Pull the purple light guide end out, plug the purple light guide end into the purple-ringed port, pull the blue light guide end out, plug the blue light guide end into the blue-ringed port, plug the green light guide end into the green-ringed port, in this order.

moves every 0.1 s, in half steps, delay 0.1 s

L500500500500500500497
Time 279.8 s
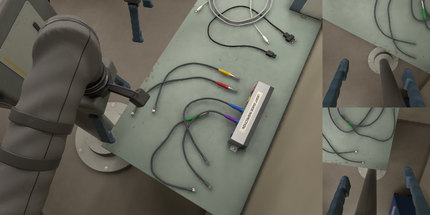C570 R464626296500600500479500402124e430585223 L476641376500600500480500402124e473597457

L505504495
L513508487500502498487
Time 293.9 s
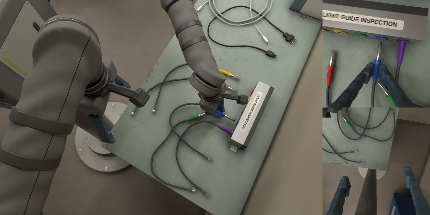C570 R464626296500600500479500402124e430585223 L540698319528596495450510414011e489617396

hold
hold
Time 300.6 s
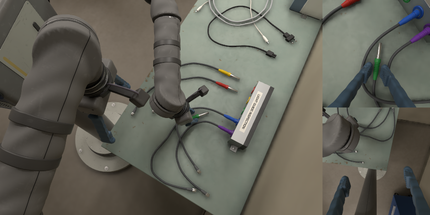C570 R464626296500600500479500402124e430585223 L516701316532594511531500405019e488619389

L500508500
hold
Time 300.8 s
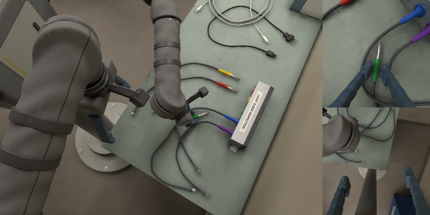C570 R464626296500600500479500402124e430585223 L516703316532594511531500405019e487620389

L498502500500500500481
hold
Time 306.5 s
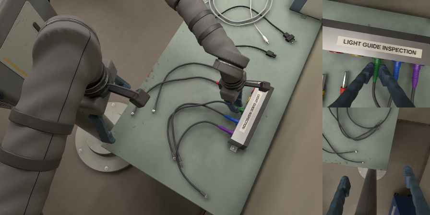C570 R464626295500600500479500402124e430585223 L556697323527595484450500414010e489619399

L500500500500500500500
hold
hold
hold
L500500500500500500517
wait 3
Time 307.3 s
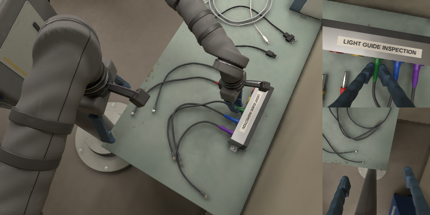C570 R464626296500600500479500402124e430585223 L556697323527595484450500414010e489620399

hold
hold
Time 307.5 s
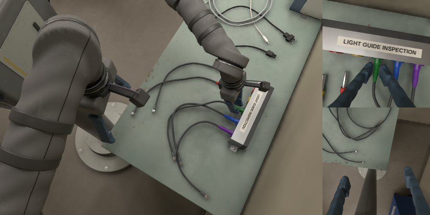C570 R464626296500600500479500402124e430585223 L556697323527595484450500414026e489620399

hold
L497492503
L491482506
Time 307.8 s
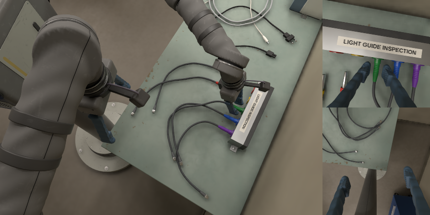C570 R464626296500600500479500402124e430585223 L556697323527595484450500414028e489620399

L484464510
L479448513500498502527
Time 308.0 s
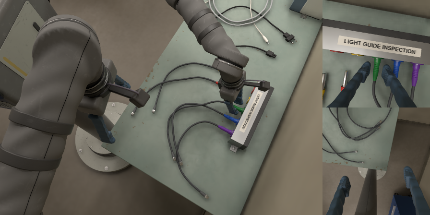C570 R464626296500600500479500402124e430585223 L556696323527595484450500414028e489619400

L473436515
L469432518500500502540
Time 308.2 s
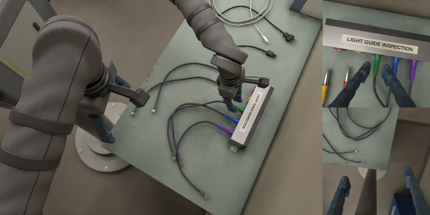C570 R464626296500600500479500402124e430585223 L554691324527595484450500414028e489616402

L465430519500500500540
L464428521500500500540
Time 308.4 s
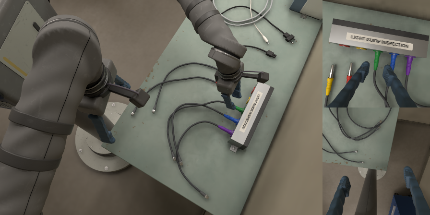C570 R464626296500600500479500402124e430585223 L551684326527595485450500413057e489610408

L464432521500500502536
L466438521500500502527
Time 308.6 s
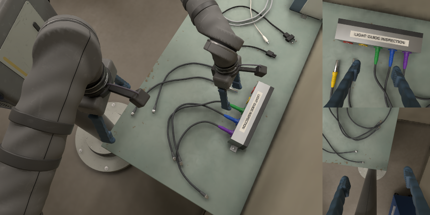C570 R464626296500600500479500402124e430585223 L548679328528595485450500413083e489607410

L473452517
L482468511
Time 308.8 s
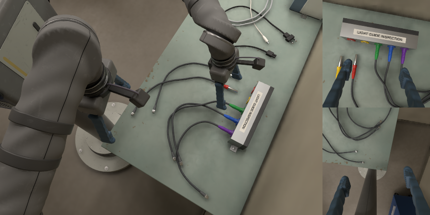C570 R464626296500600500479500402124e430585223 L545674330527595485450500413110e489604413

L491484504
L496492501
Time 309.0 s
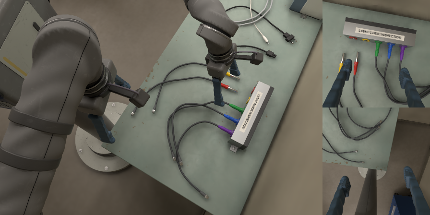C570 R464626296500600500479500402124e430585223 L543670331527595485450500413110e488601415

hold
hold
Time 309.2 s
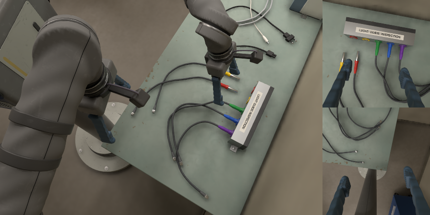C570 R464626296500600500479500402124e430585223 L543669331527595485450500413110e488601415

hold
hold
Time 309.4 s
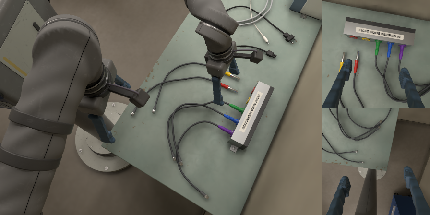C570 R464626296500600500479500402124e430585223 L543669331527595485450500413110e488601415

hold
hold
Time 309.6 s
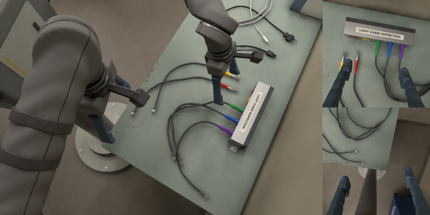C570 R464626296500600500479500402124e430585223 L543669331527595485450500413110e488601415

hold
hold
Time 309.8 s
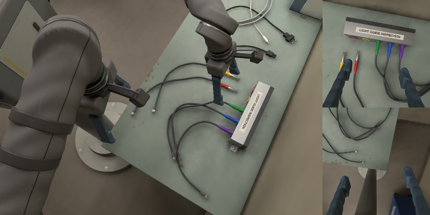C570 R464626296500600500479500402124e430585223 L543669331527595485450500413110e488601415

hold
hold
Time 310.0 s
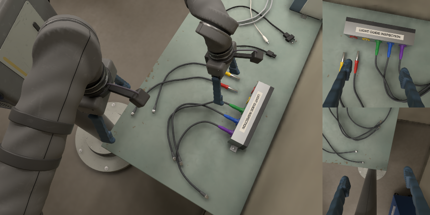C570 R464626296500600500479500402124e430585223 L543669331527595485450500413110e488601415

done
